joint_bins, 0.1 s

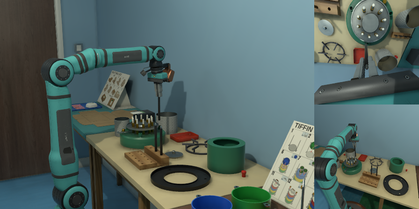R joints 7 -7 96 0 85 -7, 604 -63 265, 9 0 -100, 0 100 0, 11. Camera -799 -1504 614, 68 71 -20, 72 -70 -2

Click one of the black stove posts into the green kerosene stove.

128 128 130 128 126 128 0
